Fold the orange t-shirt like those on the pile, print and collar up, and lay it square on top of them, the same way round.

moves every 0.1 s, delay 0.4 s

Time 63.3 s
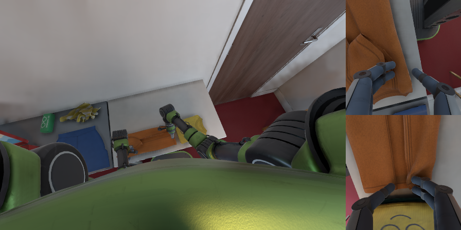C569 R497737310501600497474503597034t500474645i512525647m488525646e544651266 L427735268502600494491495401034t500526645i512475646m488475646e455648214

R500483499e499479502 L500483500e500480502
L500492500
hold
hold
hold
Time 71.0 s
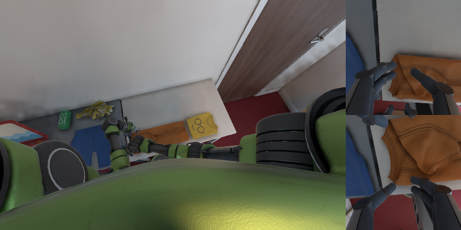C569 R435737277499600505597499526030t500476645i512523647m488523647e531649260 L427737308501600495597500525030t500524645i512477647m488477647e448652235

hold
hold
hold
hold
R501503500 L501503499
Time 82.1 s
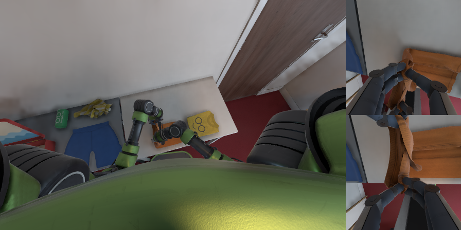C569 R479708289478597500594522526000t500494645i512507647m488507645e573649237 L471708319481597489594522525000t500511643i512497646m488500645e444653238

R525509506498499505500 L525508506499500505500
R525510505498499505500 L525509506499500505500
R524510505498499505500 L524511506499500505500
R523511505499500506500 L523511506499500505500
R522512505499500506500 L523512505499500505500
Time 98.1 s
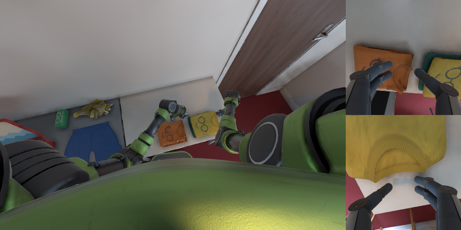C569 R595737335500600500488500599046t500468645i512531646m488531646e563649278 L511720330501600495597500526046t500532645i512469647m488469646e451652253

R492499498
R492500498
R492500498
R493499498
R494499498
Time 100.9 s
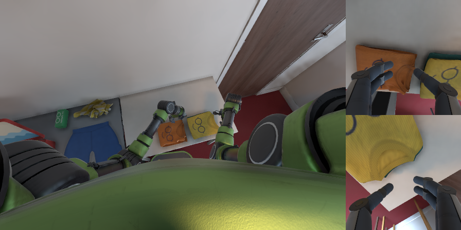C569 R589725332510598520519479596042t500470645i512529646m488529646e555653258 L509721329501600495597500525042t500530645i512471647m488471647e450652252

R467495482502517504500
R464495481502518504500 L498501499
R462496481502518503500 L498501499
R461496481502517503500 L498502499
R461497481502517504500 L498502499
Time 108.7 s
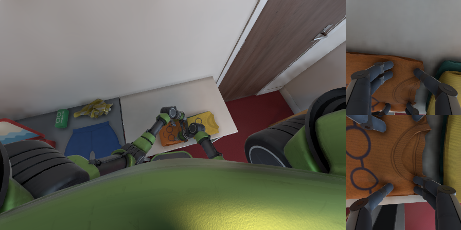C568 R518740299498600505597500526041t500470646i512528647m488528646e564648228 L511741329501600495597501525042t500530645i512471646m488471646e454651259

hold
Rt500501500
hold
Ri500502500m500503501
hold
Rt500501499 L499503499t500501500
hold
hold
Lt500501499i500501501m500501500
Rm500503501
Rt500500501i500501501 Lm500501501
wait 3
Rt500505500i500495500m500496500 Lt500496501i500506500m500506500
Ri500494500m500495500 L500502499
Rt500505500i500494500m500495500 Lt500496500
Rt500505500i500494500m500495500 Lt500495500i500505500m500505500
Rt500505500i500494500m500495500 Lt500494500i500505500m500505500
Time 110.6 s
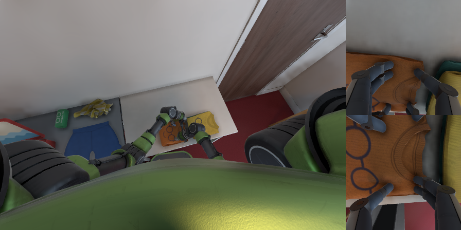C568 R518740299499600505597500526040t500471646i512528647m488528647e564648228 L511741329500600495597501525041t500530645i512472647m488472647e454651259

Rt500505500i500494500m500495500 Li500505500m500505500
Rt500506500i500494500m500495500 Lt500494500i500505500m500505500
Rt500506500i500493499m500495500 Lt500494500i500505500m500505500
Rt500506500i500493500m500494500 L499503499t500494500i500505500m500505500
Rt500506500i500493500m500494500 Lt500494500i500505500m500505500
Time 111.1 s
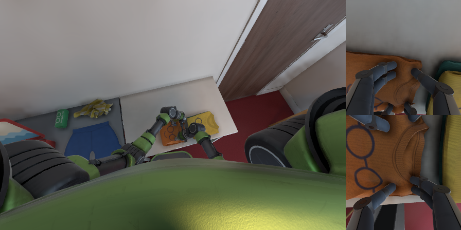C568 R518740299499600505597500526027t500477646i512521647m488522647e564648228 L511741329501600495597501525028t500523646i512479647m488479647e454651259

Rt500501499i500493499m500494499 Lt500493499i500505500m500505500
Ri500492499m500494500 Lt500493499i500506500m500505500
Ri500492499m500494500 L500502499t500498499i500506500m500506500
Ri500492499m500494500 Li500506499
Rt500501500i500492499m500493499 Lt500493497i500505498m500504498
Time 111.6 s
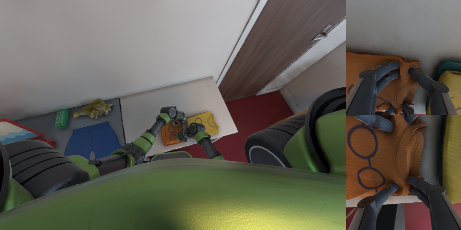C568 R518740299499600505597500526018t500481646i512514648m488517647e564648228 L511741329501600495597500525017t500517646i512483647m488483647e454651259

Rt500501500i500492499m500493499 Lt500479491i500514494m500514494
Rt500501500i500494499 Lt500468483i500522489m500523489
Ri500497498m500494499 L499502499t500468480i500525487m500526487
R499502498m500494499 L499502499
Rm500494499 Lt500473483
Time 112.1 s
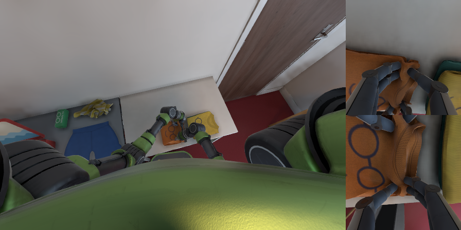C568 R518740299499600505597500526014t500479646i512508648m488511647e564648228 L511741329501600495597501525009t500513645i512488646m488486646e454651259

Rt500504499i500495498m500497499
R500503498t500518493i500485493m500487494 L499503499
Rt500530485i500476487m500478488
Rt500532481i500473484m500475485
Rt500529483 L499502499
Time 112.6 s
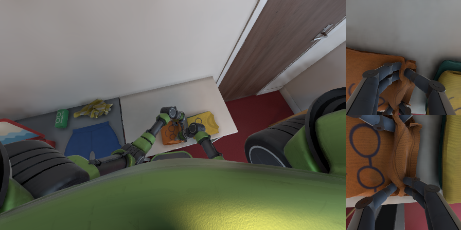C568 R518740299499600505597500526012t500478646i512507647m488508647e564648228 L511741329501600495597500525002t500508642i512489645m488489645e454651258

hold
Rm500477487
R500503499 L499503499
hold
hold
R500502498
L499502499
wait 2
R500503498 L499503499
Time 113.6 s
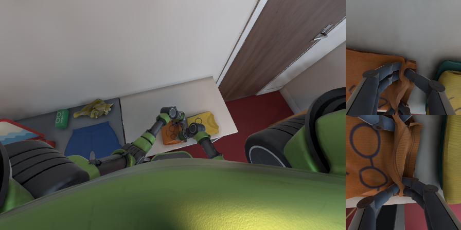C568 R518741299499600505597500526001t500485643i512504646m488504645e564648228 L511741329501600495597500525002t500508642i512489645m488489645e454651259

hold
hold
hold
L499502499
hold
hold
hold
L499503499
hold
hold
L499502499
hold
hold
R500502498
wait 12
R499500498 L498500499
R499497498 L497497499
R498492498 L497492499
R497488498 L496488498
R496485498t500528484 L496485498
R496483497 L496483498
R496482498 L496481499501499500500
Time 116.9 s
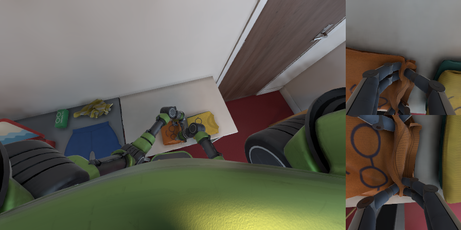C569 R518739299499600505597500526001t500485643i512503646m488504645e565648227 L511739328501600495597500525001t500507642i512489645m488489645e454651257

R496481498 L496481498
R496481498 L496481498
R496481497 L496481498
R496482498 L496481499
R496482498500499500500 L496482498
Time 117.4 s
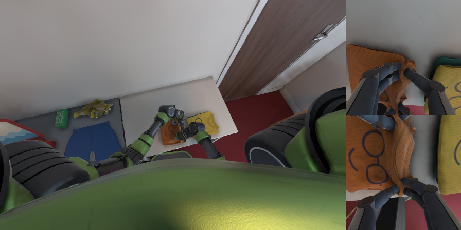C569 R516732298499600505597500526001t500485643i512503646m488504645e566647226 L509732328501600495597500526001t500507642i512489645m488489645e451652254

R496483498 L496483499
R497484498 L496484498
R497487498 L497487499
R498490498 L498490499
R498494499 L499494499
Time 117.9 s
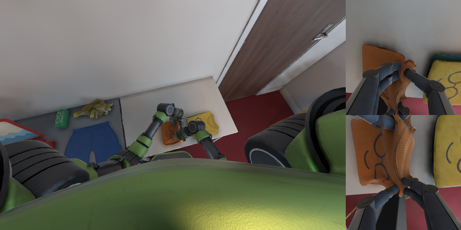C569 R515724298499600505596500526001t500485643i512503646m488504645e568647224 L507724327501600495597500526001t500507642i512489645m488489645e450652251

R499497499
hold
hold
hold
hold
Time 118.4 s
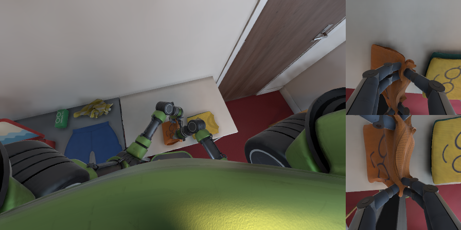C569 R514720297499600505596500526001t500485643i512503646m488504645e569646224 L507720327501600495597500526001t500507642i512489645m488489645e449652250

L499499499500500499500
hold
R500499499
R500497499 L500497499
R499493499 L499494499
R499490499 L499489499
R498486499 L498486500
R498483499 L497483500
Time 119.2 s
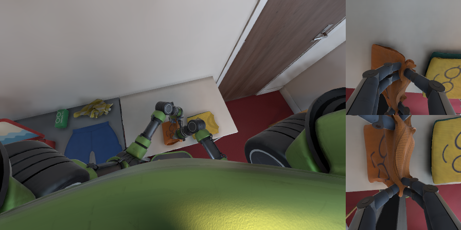C569 R514720297499600505596500526001t500485643i512503646m488504645e569646224 L506720327502600495597499526001t500507642i512489645m488489645e449652250

R498481499 L497481499
R498480499 L497480499
R498479499 L497479499
R498479499 L497479499
R498479499 L497479499
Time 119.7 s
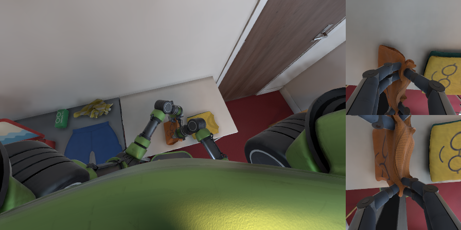C569 R513714297499600505596500526001t500485643i512503646m488504645e570646223 L506714327502600495597499526001t500507642i512489645m488489645e448652249

R497479499500501500500 L497479499
R497479499 L497479499
R497479500 L497479499
R498480500 L497479499
R498481499 L497481499499500500500
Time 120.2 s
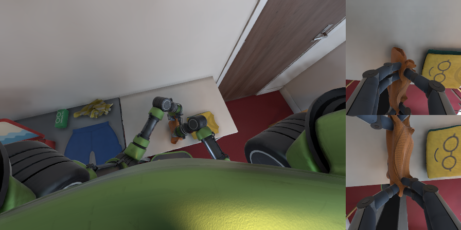C569 R512705297499600505597500526001t500485643i512503646m488504645e570646223 L504705327502600495597499526001t500507642i512489645m488489645e448652248

R498483499 L497483499
R498486499 L498486499
R499489499 L498489499
L499493500
hold
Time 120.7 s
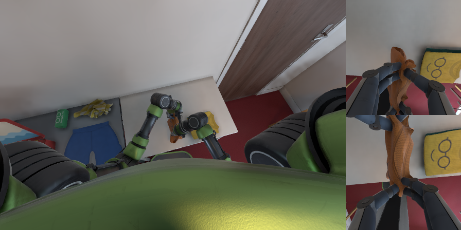C569 R512697298499600505597500526001t500485643i512503646m488504645e571646224 L503697327502600495597499526001t500507642i512489645m488489645e448652248

hold
hold
hold
hold
hold
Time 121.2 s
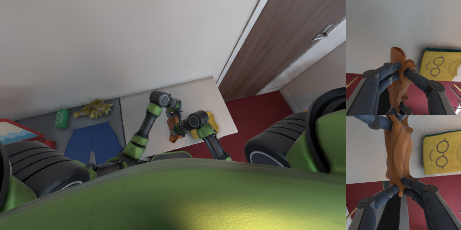C569 R511694298499600505597500526001t500485643i512503646m488504645e571646224 L503694327502600494597500526001t500507642i512489645m488489645e448652249

hold
hold
hold
hold
hold
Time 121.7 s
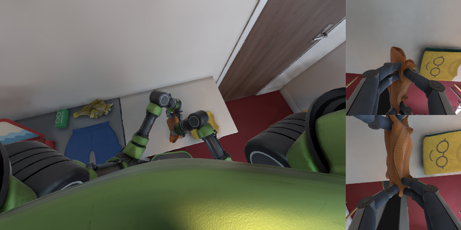C569 R511694298499600505597500526001t500485643i512503646m488504645e571646224 L503694327502600494597500526001t500507642i512489645m488489645e448652249

hold
hold
hold
hold
hold
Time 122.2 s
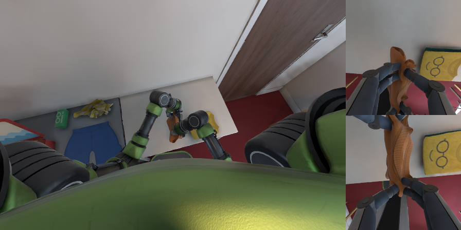C569 R511694298499600505597500526001t500485643i512503646m488504645e571646224 L503694327502600494597500526001t500507642i512489645m488489645e448652249

hold
hold
hold
hold
hold
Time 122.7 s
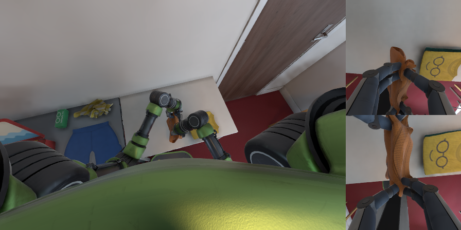C569 R511694298499600505597500526001t500485643i512503646m488504645e571646224 L503694327502600494597500526001t500507642i512489645m488489645e448652249

B501496500
B502485500
B504470500
B506457500
B508450500
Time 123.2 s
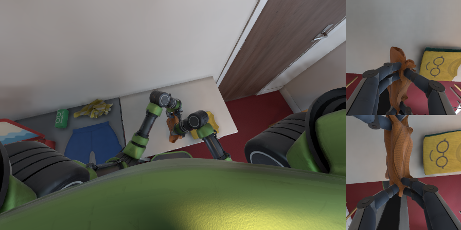C568 R512694298499600505597500526001t500485643i512503646m488504645e571646224 L503694327502600494597499526001t500507642i512489645m488489645e449652249

B508449500
B507453500
B506461500
B504474500
B502490500
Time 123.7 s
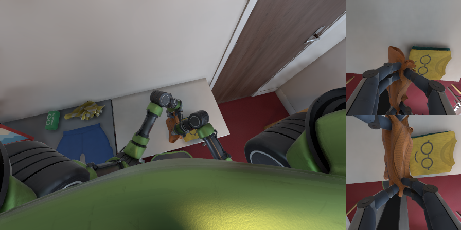C569 R511694298498600505597500525001t500485643i512503646m488504645e569646224 L503694327502600494597500526001t500507642i512489645m488489645e447652249

hold
L496499498
hold
hold
hold
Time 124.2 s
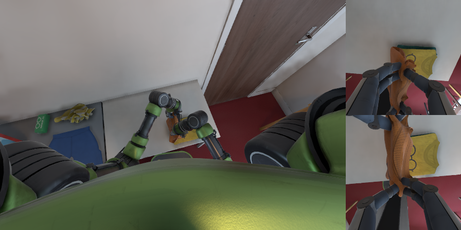C569 R510694297498600505597500526001t500485643i512503646m488504645e569646224 L501694327502600494597500526001t500507642i512489645m488489645e446652248

hold
hold
hold
hold
hold
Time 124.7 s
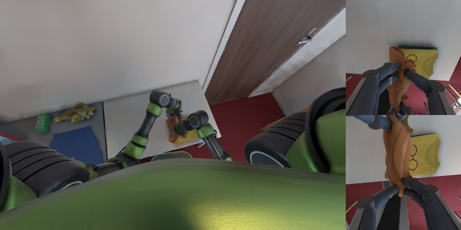C569 R511694297499600505597500526001t500485643i512503646m488504645e570646224 L503694327502600494597500526001t500507642i512489645m488489645e447652249

hold
hold
hold
hold
hold
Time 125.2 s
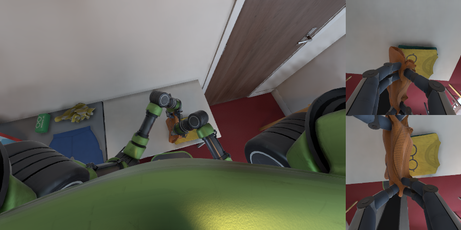C569 R512694298499600505597500526001t500485643i512503646m488504645e571646224 L503694327502600494597500526001t500507642i512489645m488489645e448652249

R501501499 L501501499
R502503498 L502502498
R504505498 L503504498
R504505498 L504506498
R505506498 L505507498
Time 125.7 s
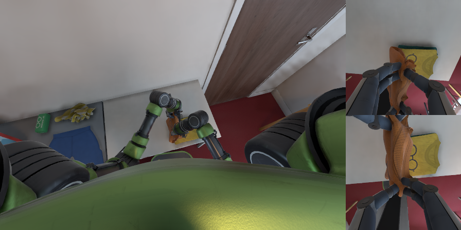C569 R511694298499600505597500526001t500485643i512503646m488504645e571646224 L503694327502600494597500526001t500507642i512489645m488489645e448652249

R506507498 L506508499
R508509499 L507508499501500500500
R509510499 L508510499
R509512500 L509511500
R510512500 L509512501
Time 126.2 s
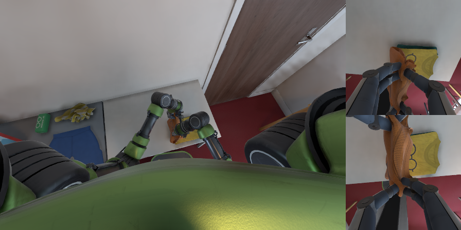C569 R513697297499600505597500526001t500485643i512503646m488504645e570646222 L505697327502600494597500526001t500507642i512489645m488489645e448652249

R511513501 L510512502
R512513502 L511512502
R512512503 L512512502
R512512503 L513512503
R512512503 L513512503
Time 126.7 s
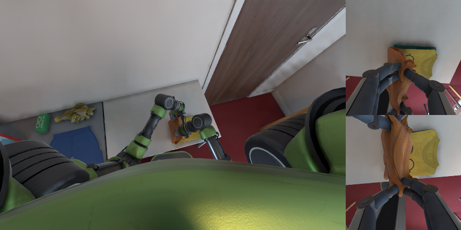C569 R518702298499600505597500526001t500485643i512503646m488504645e568645220 L509702327502600495597500526001t500507642i512489645m488489645e449652250

R512513503 L513513503
R512513503 L512513503
R512513503 L512513503
R512513503 L511513503
R512514503 L511514503
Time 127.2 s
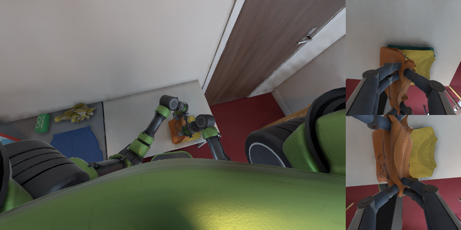C569 R523708299498600505597500526001t500485643i512503646m488504645e564645218 L514708329502600495597500526001t500507642i512489645m488489645e452652253

R511514502 L511514503
R511514503 L511514503
R511515503 L510515503
R510515503 L510514503
R509515502 L509514503
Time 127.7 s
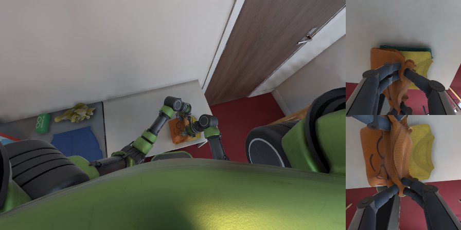C569 R529714301498600505597500526001t500485643i512503646m488504645e560646218 L520714331502600495597500526001t500507642i512489645m488489645e455651257

R508514502 L508514502
R507514502 L507514502
R506513501 L506513502
R505512501 L505512501
R504511501 L504510501
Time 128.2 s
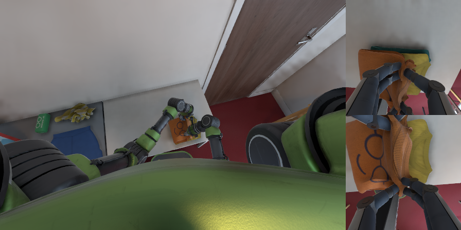C569 R533721303499600505597500526001t500485643i512503646m488504645e556646220 L524721332502600495597500526001t500507642i512489645m488489645e458650260

R504509501 L504509501
R503508500 L503508501
R502507500 L502507500
R501506499 L501505500
L501503500
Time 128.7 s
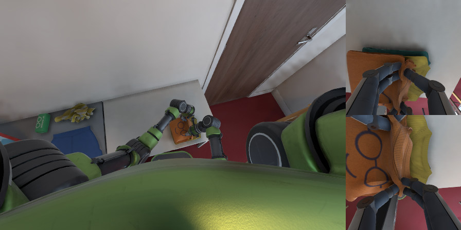C569 R535726304499600505597500526001t500485643i512503646m488504645e554647222 L527726333502600495597500526001t500507642i512489645m488489645e460649263

hold
hold
hold
hold
hold
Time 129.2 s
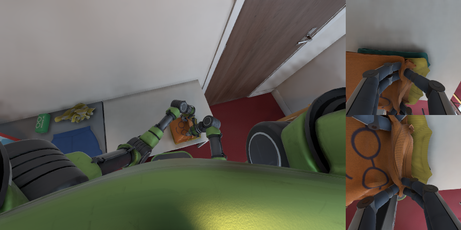C569 R536728304499600505597500526001t500485643i512503646m488504645e554647223 L528728334502600495597500526001t500507642i512489645m488489645e461648265

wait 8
R500500498t500527485i500476486m500479488 L499499499t500475484i500523488m500523488
R501499499t500517492i500489493m500491494 L500498499t500486492i500513494m500512494
R502498499t500498500i500512500m500512500 L500498499500501501500t500508501i500494500m500494500
R502498499t500485503i500526501m500525502 L501497499t500522503i500482501m500482501
R502498499t500482503i500527501m500526502 L502497499t500524503i500480501m500481501
R502498499t500482502m500519501 L503497499t500521502m500485501
R502498500t500488501i500507500m500507500 L503498500t500508500i500494500m500494500
R502498500t500492500m500501500 L503498500t500501500i500499500m500499500
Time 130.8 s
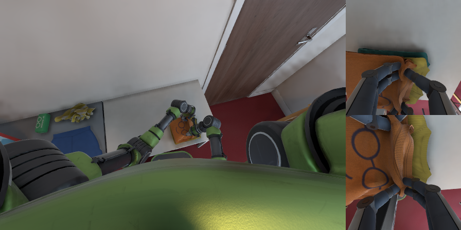C569 R537728304499600505597500526015t500482643i512513646m488515645e554647223 L528728334501600495597500525016t500516644i512483646m488483646e461648265

R503498500t500496500i500499500 L503498500i500502500m500501500
R504498500t500499500m500499500 L503498500t500490498i500508499m500508499
R504499500t500501500m500499500 L504499500t500498500i500501500m500501500
R504499500t500502500 L504499500i500498500m500499500
R504499500t500505500 L504499500
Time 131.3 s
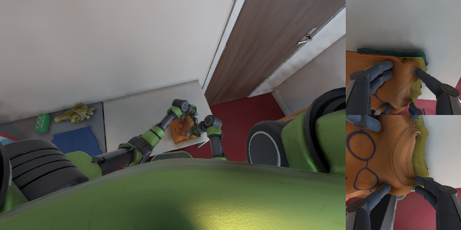C569 R538727304499600505597500526050t500463645i512531646m488531647e553647223 L529727334501600495597500525046t500533645i512470647m488470646e462648265

R505499501t500505500 L505498501i500498500
R505499501 L505499501
R504499500 L504499500
hold
Rt500501500 L501499499
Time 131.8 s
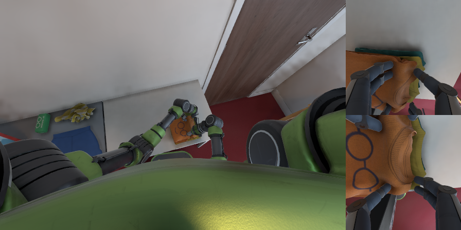C569 R540727305499600505597500526046t500467646i512530646m488530647e552648224 L531727334501600495597500525043t500530645i512470646m488471646e463647266

R500500499
Rt500501500
hold
hold
hold
hold
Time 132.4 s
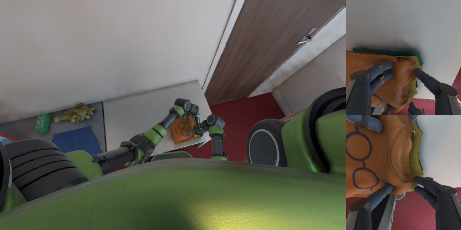C569 R541727305499600505597500526044t500469646i512530646m488530647e551648224 L532726335501600495597500525043t500530645i512470646m488471646e464647267

Rt500501500
hold
hold
hold
hold
hold
hold
hold
hold
hold
hold
Rt500500499
hold
hold
hold
hold
Rt500500501
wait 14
Rt500501499
hold
hold
Rt500499500
hold
R500499499t500500501
R500496500 L499497499
R499493500 L499493499
R498488500 L499489499
R498485500 L499486498
R498485500 L500485498
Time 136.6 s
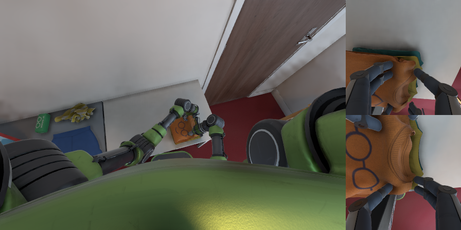C569 R541726305499600505597500526044t500469646i512530646m488530647e551648224 L532726335501600495597500525043t500530645i512470646m488471646e464647267

R497487499 L500487498500499499500
R495491499 L499491499
R494495498 L496495498
R491498497 L492497497500500500500
R488498495 L488498496
